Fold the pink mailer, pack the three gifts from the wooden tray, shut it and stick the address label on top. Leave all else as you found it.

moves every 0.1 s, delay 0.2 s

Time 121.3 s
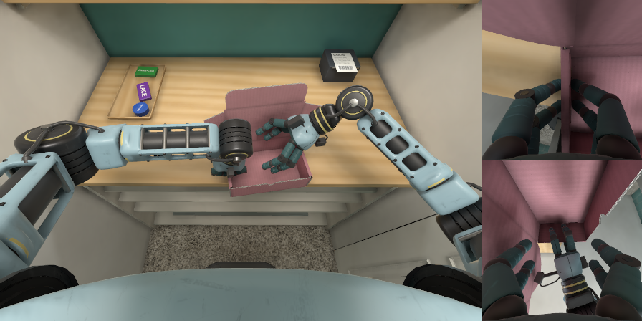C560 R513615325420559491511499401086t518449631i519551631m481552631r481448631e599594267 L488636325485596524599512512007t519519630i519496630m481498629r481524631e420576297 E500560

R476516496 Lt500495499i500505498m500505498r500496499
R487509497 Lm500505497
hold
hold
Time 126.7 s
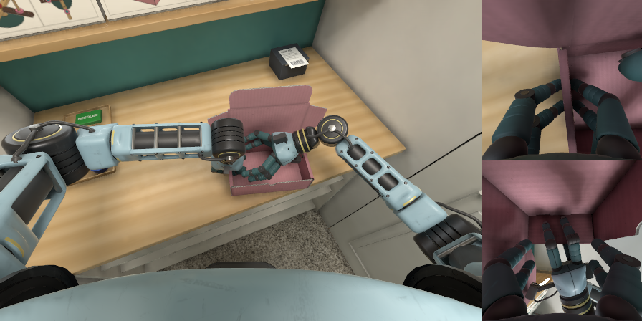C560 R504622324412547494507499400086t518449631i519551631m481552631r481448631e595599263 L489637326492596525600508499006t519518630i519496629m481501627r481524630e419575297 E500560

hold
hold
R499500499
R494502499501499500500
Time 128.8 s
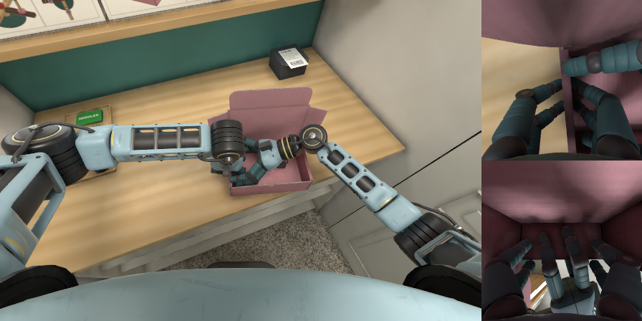C560 R496630324411544492509500400086t518449631i519551631m481552631r481449631e588603266 L488637326492596526600509498008t519520631i519496630m481500627r481525630e418575298 E500560

Rm500498501 Lt500501500i500501500m500501500r500500499
Lt500502500i500498500m500498500r500502500
Lt500504500i500496500m500496500r500504500
Lt500505500i500495500m500495500r500505500
Rr500500501 Lt500501500i500494500m500493501r500502500
Lt500498500i500486501m500484502r500498500
Rm500498501 Lt500498500i500487501m500484503r500494500
R500510499m500498502 Li500490501m500487502
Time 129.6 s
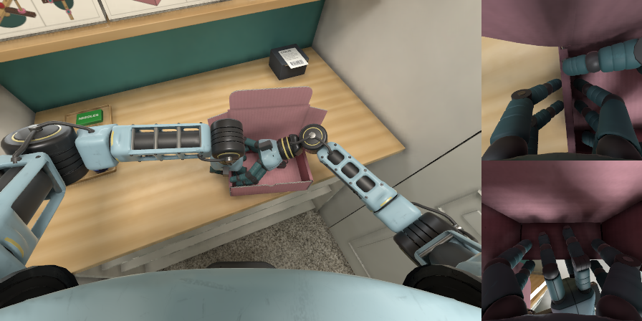C560 R496630324411544492509500400086t518449631i519551631m481552631r481448631e588603266 L489637326492596526600508498017t519524631i519491630m481494628r481528630e418575298 E500560

R499505499 Li500494501r500497501
R500498499m500498501 L499494501m500496501r500498501
R502490499 L499483500
R510483500501499497500 L499473498500500498500r500498500
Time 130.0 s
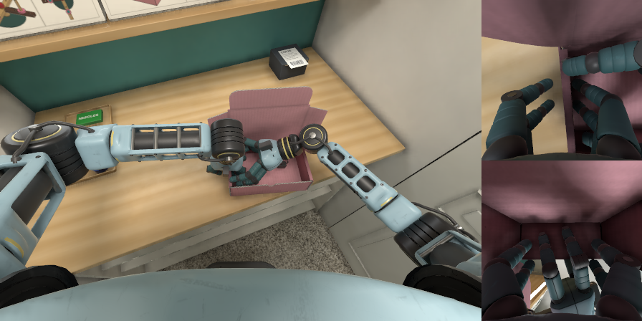C560 R496630324411545492509500400086t518449631i519551631m481552632r481448631e589602266 L488636326492596525600508498028t519522631i519478631m481479630r481524631e418574297 E500560

R522477500502498497500m500500499 L498467494501500495500
R530476499507494494500m500501499 L496467492501499492500
R533475499514487489500 L493469490501498488500
R531476499520482484500 L491474490500497484500
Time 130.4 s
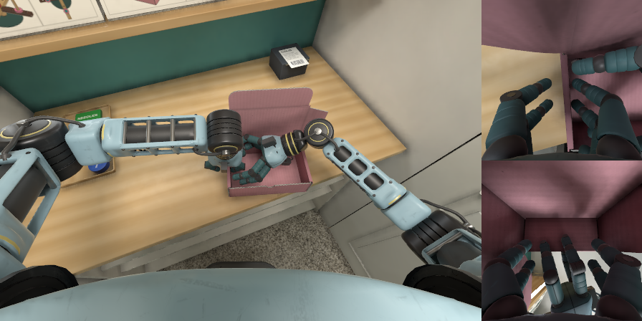C560 R502623323414550491511503401086t518449631i519551631m481551631r481448632e594599265 L488626324497596526600503499028t519522631i519478631m481478631r481523631e414571297 E500560

R530476499522479481500 L487481490499497480500
R527477499523478480500 L484488494498497478500
R525480499523477480500 L480493499497497477500
R520485499524477480500 L477496506497498476500m500499500
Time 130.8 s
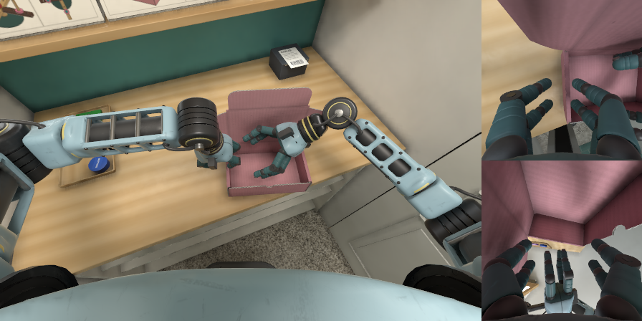C560 R513616323426567488533520408086t518449631i519551631m481551631r481448632e601590271 L485618321515595526599484502028t519522631i519478631m481478631r481522631e400569289 E500560

R515493500524478480500 L476498511496498476500
R509500502523478480500 L475499514496499476500
R505505503523478480500 L475499515496499476500
R503507503523478480500 L474499515496498476500
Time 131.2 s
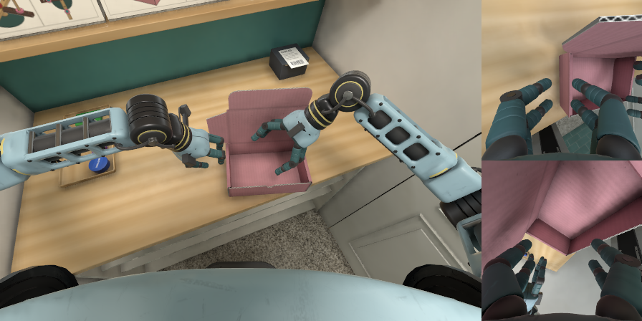C560 R521612324451587495566533432086t518449631i519551631m481551631r481448632e602584276 L477617324545587522588453506028t519522631i519478631m481477631r481522631e386568275 E500560

R502508503524478480500 L474499515496498476500
R503509503524479480500 L476498518497498478500
R503509502523479481500 L480497522497499481500
R503509502523479481500 L485496527498499485500
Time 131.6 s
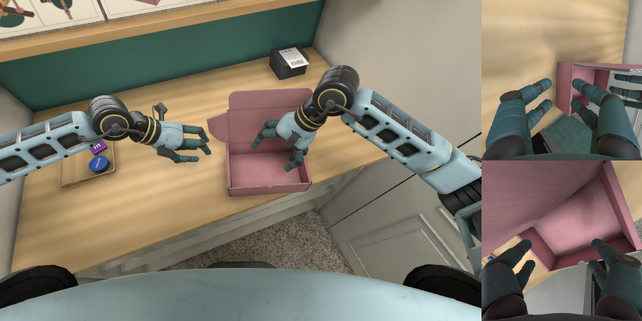C560 R522615325473596512588529463086t518449631i519551631m481551631r481448632e600581281 L469616330568571519571430511028t519522631i519478631m481477631r481522631e380566264 E500560

R503509502523478481500 L490495531499499489500
R503514502523479481500 L494495533499499494500
R503521502521481483500 L498494535
R502531501516485487500 L504493530
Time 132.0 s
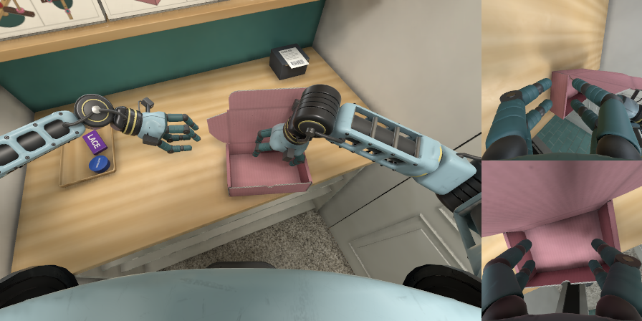C560 R523618327489594531598515491086t518449631i519551631m481551631r481448632e600580282 L464615339577561518560421513028t519522631i519478631m481477631r481522631e382569266 E500560

R502540500509491492500 L511494521
R502542499 L517494512501500500500
R501536498 L520494506
R501527498 L520495502
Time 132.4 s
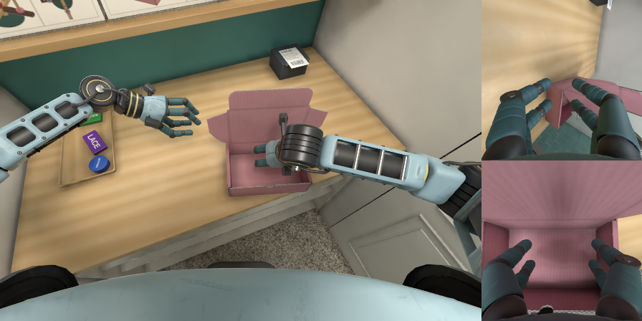C560 R524630328496589546600500509086t518449631i519551631m481551631r481448632e599583280 L466613350578560517559420514028t519522631i519478631m481477631r481522631e387571273 E500560

R500518498 L519496499
R500511499 L516496494500500501500
L511497486500501502500
Rr500499500 L508498479499502503500
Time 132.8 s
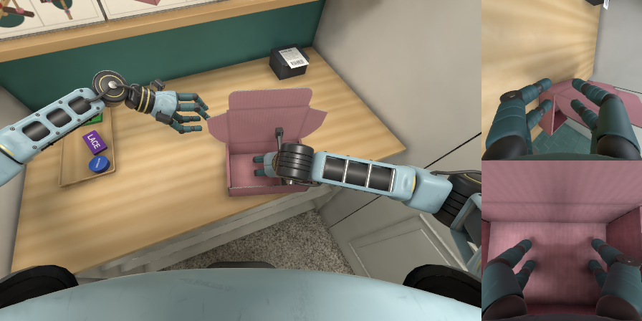C560 R524638328495588547600500509086t518449631i519551631m481552631r481449631e599585279 L473611351578560518559420513028t519522631i519478631m481477631r481522631e389572277 E500560

L507499473499503505500
L510499470498504507500
Rr500498500 L513498470498504508500
L516498470498505507500r500501500e498492502
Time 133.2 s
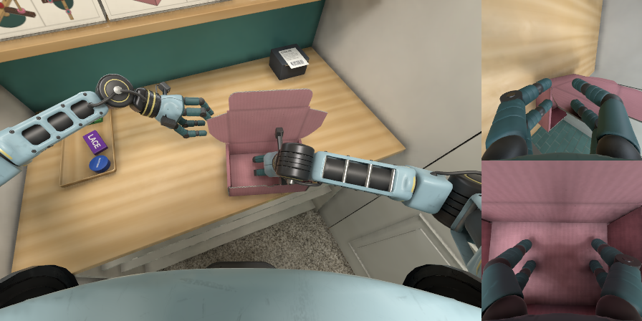C560 R524638328495588546600500510086t518449631i519551631m481552631r481450631e599585279 L476610344575564516563423512028t519522631i519478631m481477631r481522631e387570275 E500560

Rm500498501 L518498470499505504500r500503500e499495501
Rr500497500 L519500470499506501500e499498500
L520500470500507500500r500505501
Rr500497501 L523500477500505498500r500506502
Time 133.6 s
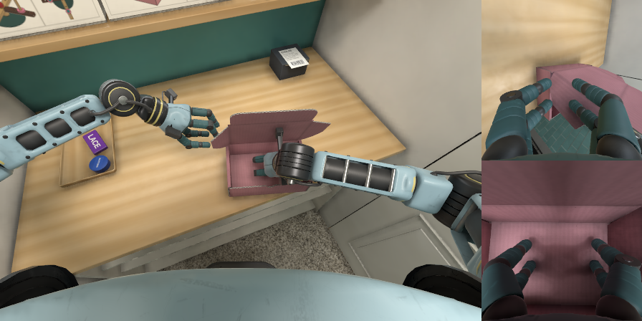C560 R524638328495588546600500510086t518449631i519551631m481552631r481450631e599585279 L482610332571569510569428509028t519522631i519478631m481477631r481519630e386568275 E500560

Rm500498501 L528500488500502496500r500506502
L529501498500497495500r500502501
Rm500497501 L527501504501494495500t499505502r500499500
Rr500496500 L520501505501493496500
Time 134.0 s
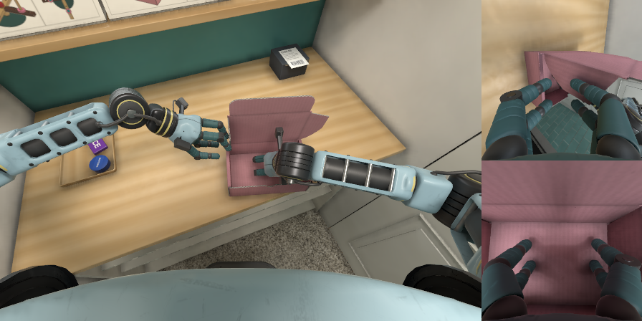C560 R524638329495588546600500510086t518449631i519551631m481552631r481450631e599585279 L489610326573567508567426507025t519519630i519478631m481477631r481524632e388570277 E500560

Lt499505502
Lt500504501
Rm500498501 Lt500504501
hold
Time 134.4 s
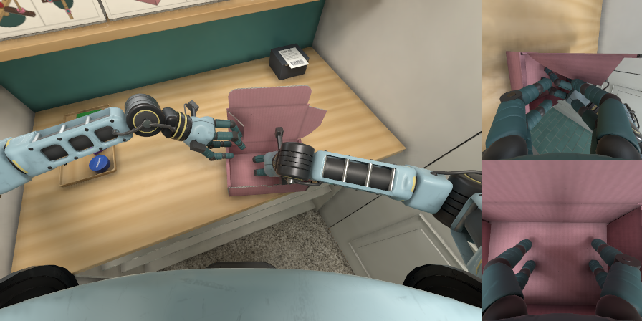C560 R524638329495588546600500510086t518449631i519551631m481552631r481449631e599585279 L495610328576564513563423511028t518522631i519478631m481477631r481523632e390571278 E500560

Rr500496500
Rt500513500i500488500m500487500r500511500 L495500498500503501500
Rm500488500r500512500 L485500495499507503500
R501499499t500512500i500488500m500487500r500513500 L477499488500509506500
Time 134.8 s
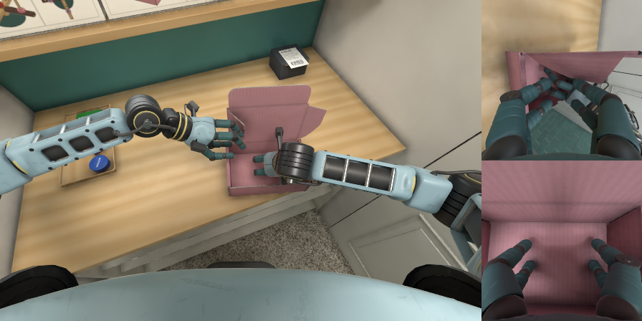C560 R524638329495588546600500510085t518449631i519551631m481552631r481449631e599585279 L495610327576564513563423511030t518524632i519478631m481477631r481523632e390571278 E500560

R501484499t500512500i500488500m500486501r500515501 L472499479501507508500t501500500
R502466497t500512500i500488500m500486501r500515501 L481501474505503514500t501499499
R502449493501500501500t500512500i500488500m500488500r500513500 L497505475510499522500
R514450489497499505500t500505500i500489500m500488500r500512500 L513508480514497527500t500498499
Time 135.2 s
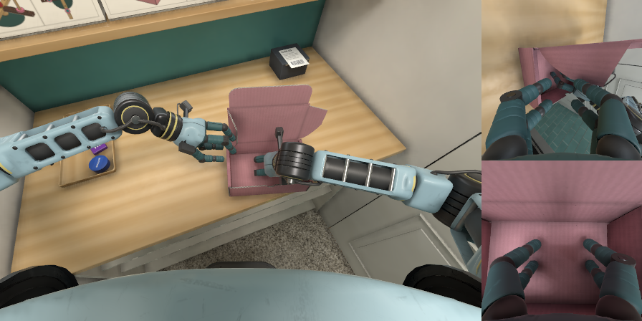C560 R524635328496589546600500509053t518467631i519536631m481541631r481460631e599584279 L487610322572569508569428505031t519525632i519478631m481477631r481523632e385567272 E500560

R533462489491495513500t500505500i500495500m500488500r500512500 L521509485517495530500
R552476491486492520500t500501500m500499500r500501500 L527509492518494530500
R561484492483491524500t500506499i500493498m500495499r500505499 L534510500517493529500
R562487497483492527500t500501500i500498500m500495500r500504500 L540510510515492527500
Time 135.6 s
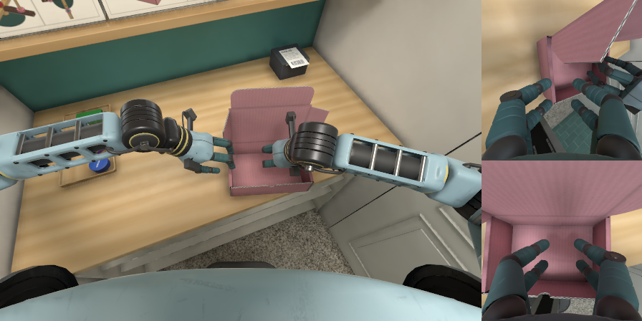C560 R531620325486590540599509513033t518476631i519525631m481528631r481473631e613573272 L490614316545586523589454497029t519523631i519477631m481477631r481523632e395568284 E500560

R557489507484495528500t500502499i500496499m500494499r500505499 L544511519512491525500
R552492521485499529500t500499500i500501500m500497500r500503500 L543515523510491522500
R547495532485503529500i500501500 L538522522508493518500
R544498539485505529500t500499501 L528532516506495513500
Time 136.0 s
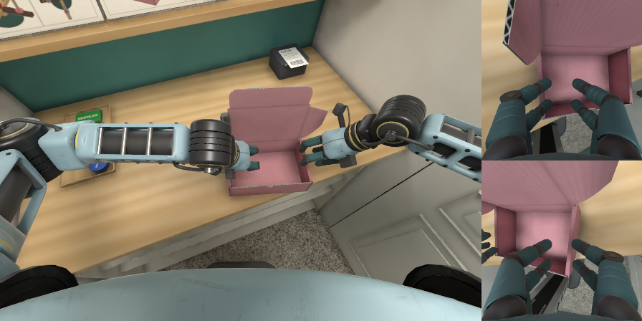C560 R553616325451586516587547515027t518478630i519521630m481523631r481477630e623559255 L504619322509590542599488503029t519523631i519477631m481477631r481523632e423571300 E500560

R541500540486505529500 L515542509503497507500
R531498542489504525500 L504544502
R516496545493503516500 L499538499
R502493547 L497528498
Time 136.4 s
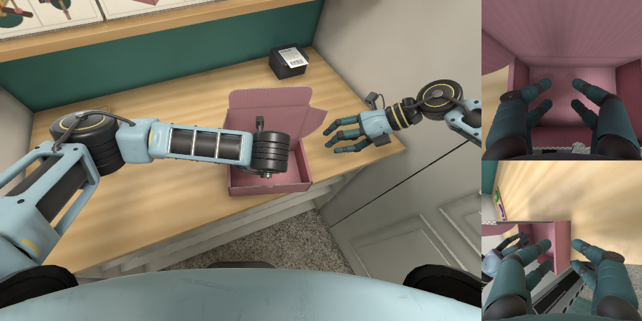C560 R567615340424565506565576499029t518477631i519522631m481523631r481478631e619566261 L511632326496588547600500508029t519523631i519477631m481477631r481523632e437575300 E500560

R493492548499501502500 L498518499
R485491538 L499510499
R477492521
R472493506
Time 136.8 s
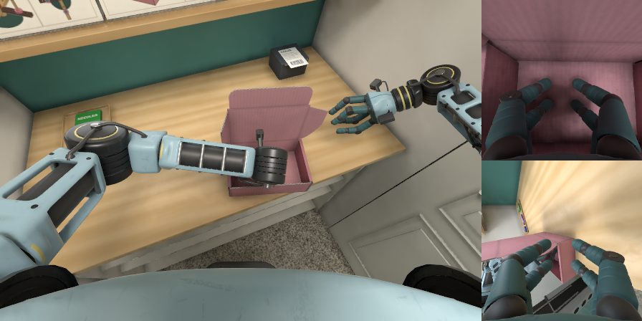C560 R568613355420559505559581496029t518477631i519522631m481523631r481478631e609571277 L512638327497588547600499508029t519523631i519477631m481477631r481522631e438577300 E500560

R473494498
R479495492500500498500 L498509498m500501501
R488497485500499498500
R494498478500497496500
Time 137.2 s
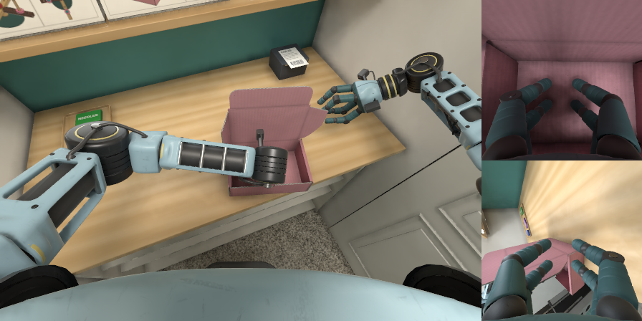C560 R558611357420560505560580496029t518477631i519522631m481523631r481478631e608571278 L512638327497588547600499508029t519523631i519477631m481477630r481522631e438577300 E500560

R497498471500496495500 Lm500501502
R495498468499496493500
R492498467499496492500
R489498468499496494500r500499501
